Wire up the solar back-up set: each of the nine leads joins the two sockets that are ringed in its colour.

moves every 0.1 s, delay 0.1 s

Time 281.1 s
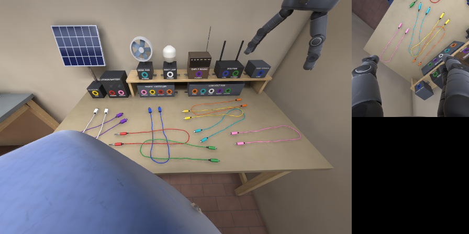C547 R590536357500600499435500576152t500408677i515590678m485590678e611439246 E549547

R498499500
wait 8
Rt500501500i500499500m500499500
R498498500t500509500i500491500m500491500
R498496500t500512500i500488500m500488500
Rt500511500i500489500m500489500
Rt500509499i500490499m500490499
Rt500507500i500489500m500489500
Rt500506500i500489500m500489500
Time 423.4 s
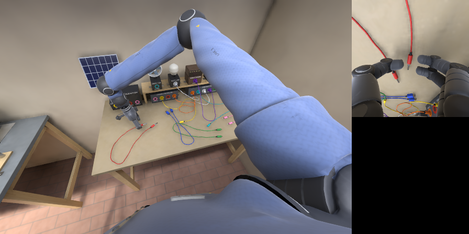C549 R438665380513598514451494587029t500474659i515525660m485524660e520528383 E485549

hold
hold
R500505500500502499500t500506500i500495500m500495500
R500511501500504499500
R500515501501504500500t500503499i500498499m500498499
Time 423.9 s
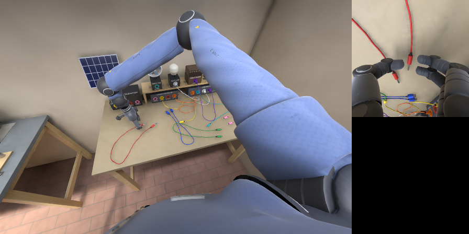C549 R438667380514598513453495588024t500476659i515523660m485523660e520529383 E485549

R500515500501503500500t500509496i500493497m500493497e495511500
R500514499t500500499i500498499m500498499
R500511499t500506497i500493498m500493498
R500508499t500496502i500502501m500502501
R500504499t500498502i500502502m500502502
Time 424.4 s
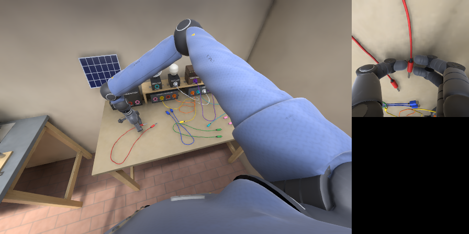C549 R439675381514598513456494590011t500482656i515516658m485516658e518534383 E485549

R499502499
Ri500504503
Rt500498501
Rt500498502i500505504
Rt500503502i500500503m500496500
R500501499t500504501i500498502m500495500
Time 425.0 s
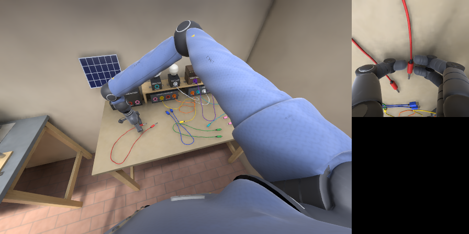C549 R438676381514598513456494589015t500480658i515516658m485519660e518535384 E485549

R500501499i500497502m500495500
Rt500504500i500497501m500496500
Rt500502499i500500501m500498499
hold
Rt500502498i500499500m500497498
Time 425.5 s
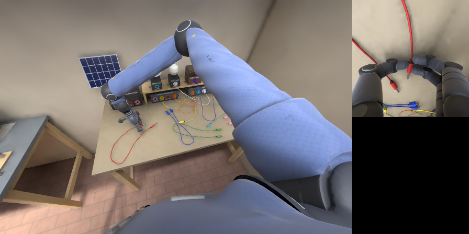C549 R438676381514598513456494590007t500485658i515514659m485514660e518535384 E485549

Rt500502499
Ri500499501
hold
hold
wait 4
R501501497
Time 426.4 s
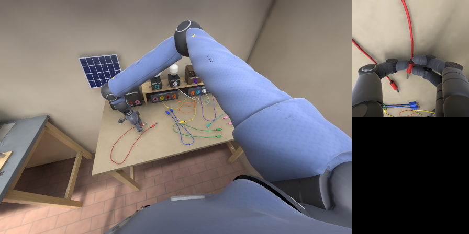C549 R438676381514598514456494590007t500485658i515514658m485514660e518535384 E485549

hold
R500501498
hold
hold
hold
R500494498
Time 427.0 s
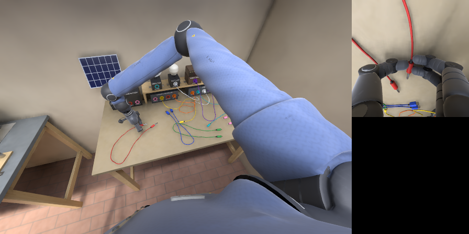C549 R439676381514598514456494590007t500485658i515514658m485514660e518535384 E485549

R499486499
R497476500i500498500m500497499
R496470500500497499500t500503499i500498499e499481497
R495471500500490500500m500496499e499477496
R493477502499483500500t500504498i500497499
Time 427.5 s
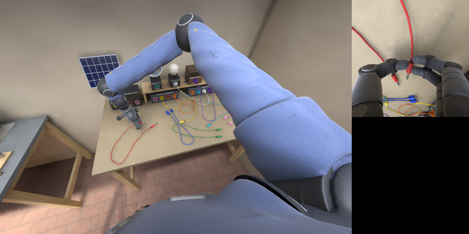C549 R438669381514598514455494589006t500485658i515514659m485513660e519529383 E485549

R489482505499475500500t500505498m500495498
R485486508499467499500t500505497i500496498e498483496
R481494510499461499500t500506497m500494497e494486495
R477500513499456500500i500496498e497491497
R478505516499454500500t500507496i500495498m500493497e500496499
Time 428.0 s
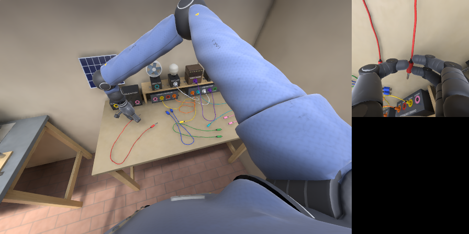C549 R432659384508598517420496560006t500485658i515513659m485513660e518518381 E485549

R481507518499455500500e500497499
R485507519499460500500t500508496i500495498e501499500
R489506520500467500500t500509495i500495497m500492496
R491506519500474500500
R493506519500481500500t500510495i500494497m500491496e497505500
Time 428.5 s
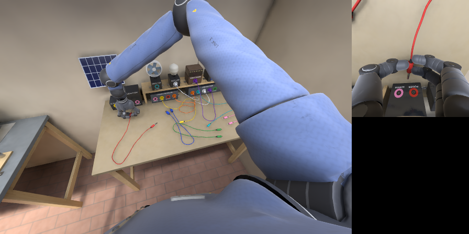C549 R422662394495599515401497485005t500485658i515512659m485513660e517516380 E485549

R491506527500490501500e494508500
R491506534t500510494i500493497m500490495
R491504531t500511493i500492496m500489494
R494501523
R496499511501500500500t500512493i500491496m500488494
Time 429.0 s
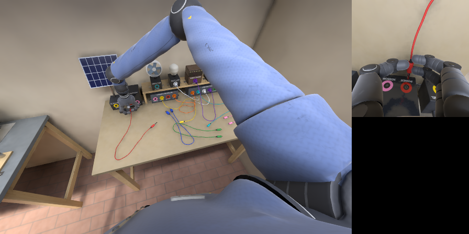C549 R417667411491599513407497463004t500486659i515512659m485513661e514520380 E485549

Rt500512492
R499498499t500513492
R500499499t500514491i500491495m500487493
Ri500490495
hold
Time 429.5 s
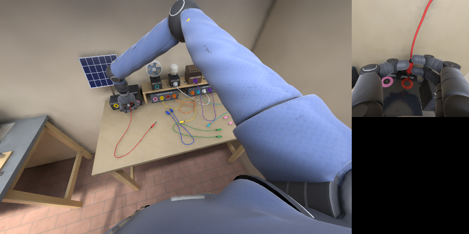C549 R416667414491599514407497463004t500486659i515511659m485513661e514521380 E485549

Rt500515490i500490494m500486492
R499498499500501500500
R497497501498503499500
R496497503496504498500t500516489i500489494m500484492e493513500
R496497504496503499500e495514501
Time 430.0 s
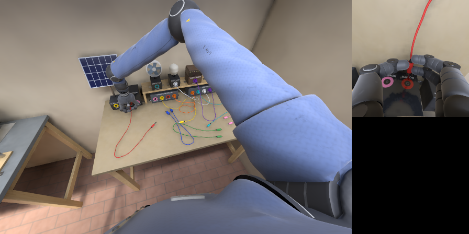C549 R416666414492599512407497465004t500486659i515511659m485513661e513521379 E485549

R498498504t500517488i500488493m500484491e499512502
R498498504e499512502
R498499504t500518487i500487493m500483490e497510501
R498499504e496508500
R497498504t500519487m500482490
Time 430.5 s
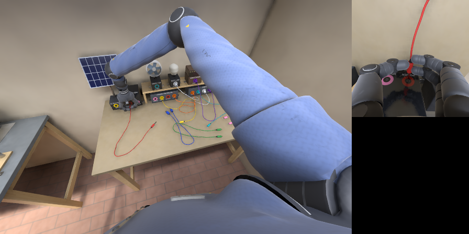C549 R415666417493599509406496467004t500486659i515511659m485513661e513526380 E485549

R498499504
R498499504
R498499504
R498498504
R498498504
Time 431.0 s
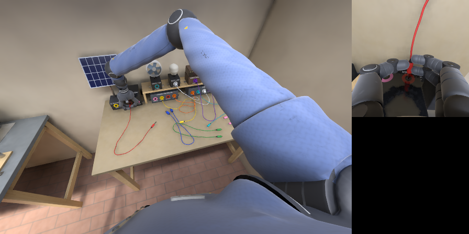C549 R414666420493599509406496467003t500486659i515510659m485513661e512527380 E485549

R498499505t500521485i500485491m500481488
R498499506t500522484i500484491m500480488
R498499506t500523483i500484490m500479487
R498498506i500483490
R498498506t500524483
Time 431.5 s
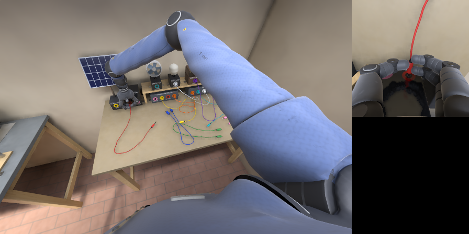C549 R413666423493599509406496467003t500486659i515511659m485513661e510528380 E485549

R497498508t500524482m500478486
R497498509
R497498511t500525481i500482489
R497499510501500500500
R498499508t500526480i500481488m500477485
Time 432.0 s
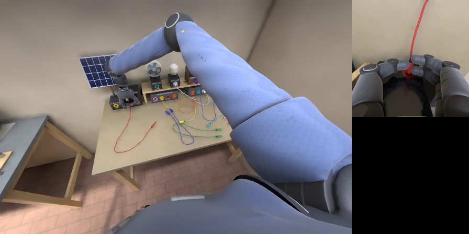C549 R412666425493599509406496467003t500486660i515511659m485513661e509529380 E485549

hold
hold
R499499504t500523482i500483490m500479487
R499499503t500510492i500495496m500492493
R499499502t500494498i500509500m500507498
R500499500t500487500i500514501m500512499
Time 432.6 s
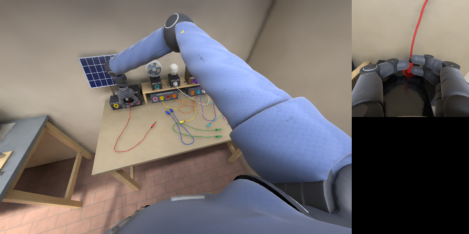C549 R412666426493599509406496467003t500486659i515511659m485513661e509530380 E485549

R500498499t500486501i500516502m500513500
Rt500490501i500510502
Rt500497500i500503501m500503501
R500496496
R501489494t500501500i500499500m500499500e497493498
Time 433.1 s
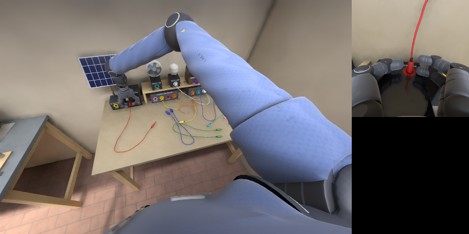C549 R412666425493599509406496467031t500473659i515526660m485526660e509529379 E485549

R502480489e501485498
R505476478500499500500
R509477467500497500500
R517480459500492500500
R525483456500487500500e529475503
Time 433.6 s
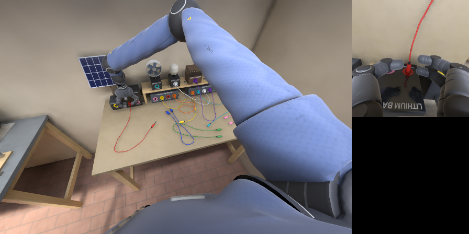C549 R414658419493599510406496466029t500473659i515525661m485525660e515519380 E485549

R539487462500482500500
R550491472500479500500
R557495483500477500500
R560498490499475500500e554483503
R560499492499473500500
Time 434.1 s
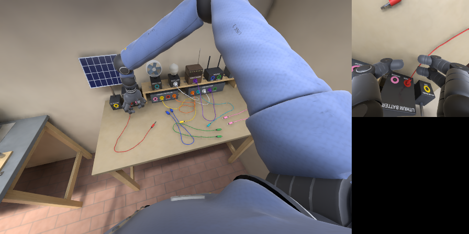C549 R437651400488599509423497436029t500474659i515525661m485525660e539506382 E485549

R560498493500472500500
R560499493500472500500e556490497
R560499493499473501500e554489494
R560499493499473501500e553490492
R560498493499473500500e551492491
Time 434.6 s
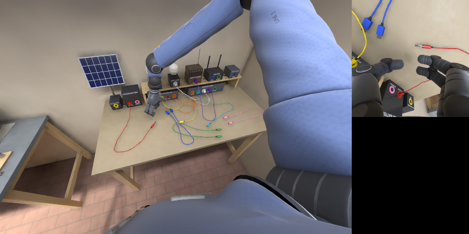C549 R470650395484599502465496406029t500474659i515525661m485525660e569497380 E485549

R560500494500475500500e549494489
R558502494499477500500e548498489
R555508493499479500500e555518493
R551515494499482500500e560538497
R542523495499486500500e552547499
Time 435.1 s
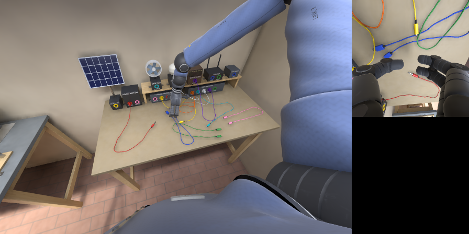C549 R502652392483598493511495401029t500474659i515525661m485525660e598497374 E485549

R530525497500490500500e539547500
R519523497500494499500e527542501
R512517498e520532500
R506509498e511519500
hold
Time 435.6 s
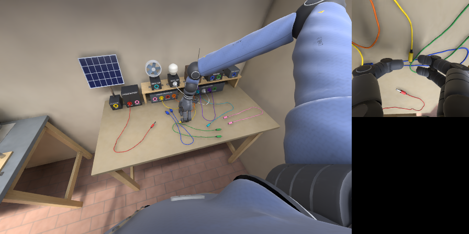C549 R517664390484598489528494404029t500474659i515525661m485525660e618518373 E485549

hold
hold
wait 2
R499498499
R498498499
hold
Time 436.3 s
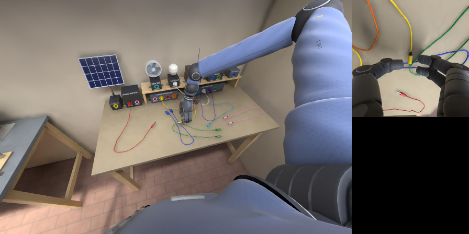C549 R518665390484598490527494404029t500474659i515525661m485525660e619520373 E485549

hold
hold
R500505498t500505500i500494500m500495500e502510501
R500511497500499500500e504520502
R499514497m500495500e507527502
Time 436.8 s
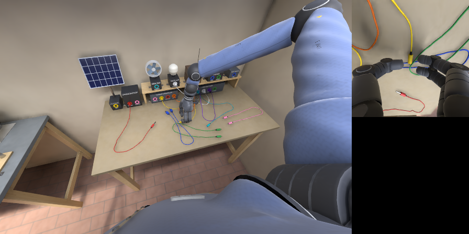C549 R518666390484598490527494404028t500474659i515524661m485524660e619521374 E485549

R499514498t500500499i500498499m500498499e509529501
R500514498t500506496i500494497m500494497e506526501
R500511498t500500499i500498499m500499499e506520500
R499507499t500505498i500495498m500495499
R499504499t500498502i500503501m500502502
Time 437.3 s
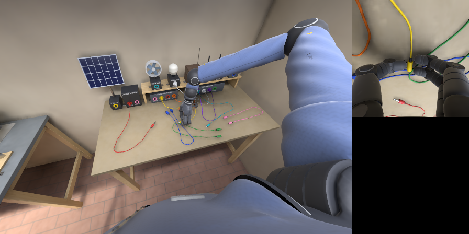C549 R518674390484598489528494404014t500481656i515517659m485517658e622533374 E485549

hold
Rt500498502
R499499499i500503502
hold
Rt500505500i500498501m500496500
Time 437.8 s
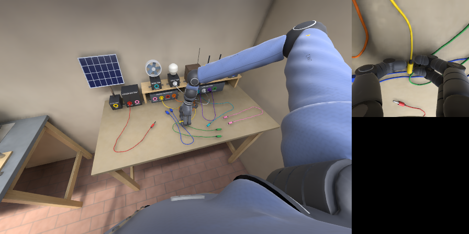C549 R518675390484598489528494404017t500479658i515518659m485519660e621534375 E485549

Rt500506500i500496501m500495500
hold
Rt500504500i500496501m500496500
Rt500502499i500499500m500497499
Ri500499500
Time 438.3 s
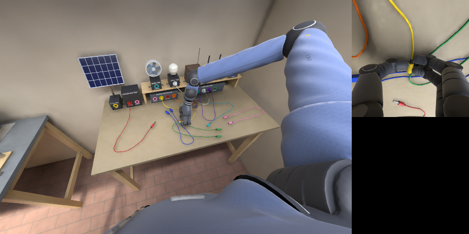C549 R518674390485598489528494404007t500485659i515514659m485514660e621534375 E485549

Rt500502498i500498499m500497498
Rt500503498
Rm500496498
Ri500497499
Rt500504498
Rm500495498
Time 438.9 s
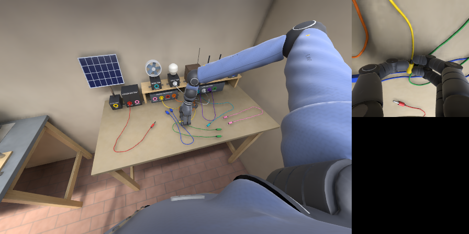C549 R518675390484598489528494404006t500485658i515514659m485514660e621534375 E485549

Rt500505497i500497499
Ri500496499m500494498
Rt500506497
Ri500495499m500493497
Rt500507496i500495498
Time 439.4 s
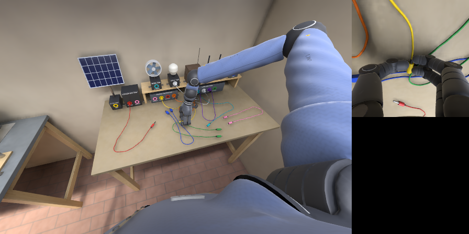C549 R518675390484598489528494404005t500486658i515513659m485514660e621534375 E485549

R501499499t500508496m500492497
R506497500i500494497m500492496
R512494501t500509495m500491496
R515486502i500493497
R512477502t500510494m500490495
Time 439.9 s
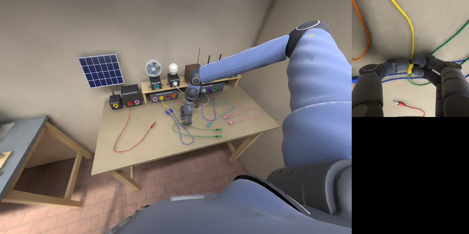C549 R521674390484598489528494404005t500486658i515513659m485514660e624534373 E485549

R499463501500501500500i500493497e506481494
R482454498500503500500t500511494m500489495e495477499
R463455498500507500500t500512493i500492496e480480507
R450464496500512499500m500488494e468486514
R441477496500515499500t500513493i500491496e458492519
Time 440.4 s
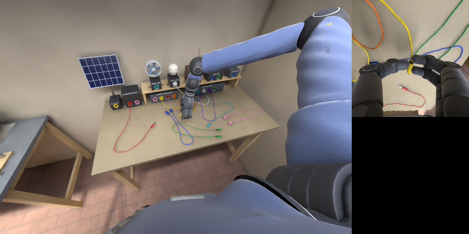C549 R518658391483598491524495403005t500486658i515512659m485514661e624524372 E485549

R437488496500517500500t500513492m500487493e453498520
R436494495500519500500t500514492i500490495e451503520
R436497494500520500500t500514491m500486493e448506519
R436497495501522500500e446507517
R435498495501523501500t500515490i500489494m500485492e444507514
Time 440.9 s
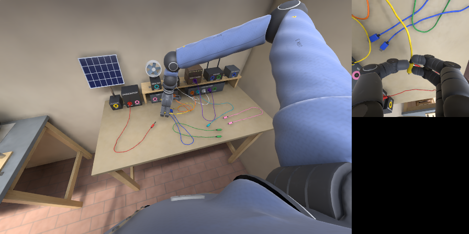C549 R483649389483598496490495401004t500486659i515512659m485514661e597523382 E485549

R436498495501523501500e442507511
R436497494500523500500e440508509
R436497495500523500500t500517489i500488493m500484491e438508506
R436498495501523500500e436509503
R437498495501523500500e434509499
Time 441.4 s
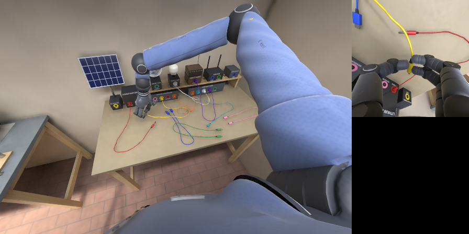C549 R448649388483599504448495415004t500486659i515511659m485514661e563525388 E485549

R436498494501522500500t500518488i500487493m500483490e434510496
R435498495501521500500e433510492
R436499497501520500500e433510488
R437505502501518500500t500519487i500486492m500482490e435513485
R442512509501516500500
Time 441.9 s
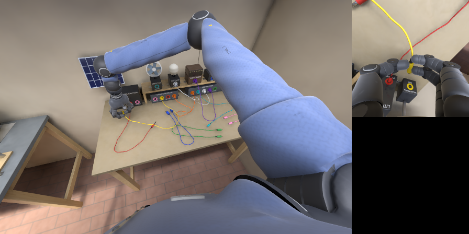C549 R413648386488599510418496443004t500486659i515511659m485514661e526529385 E485549

R455523521501514501500t500520486m500481489
R470532532501512501500i500485492m500480489
R484531536
R491524534t500521485i500484491m500480488
R494513530t500522484m500479487e488510495
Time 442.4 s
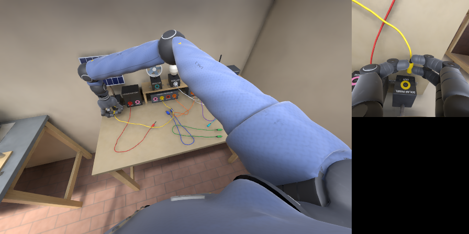C549 R392660397491599513407496463003t500486659i515511659m485513661e502543378 E485549

R496505524e489506494
R498500513t500523483i500483490m500478487
R500500503501500500500
Rt500521486i500486492m500480489
Rt500520486m500481489
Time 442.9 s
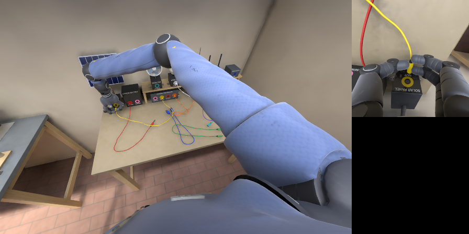C549 R389664409491599513407496463003t500486659i515510659m485513662e498544376 E485549

hold
hold
R501499499
hold
R501499499
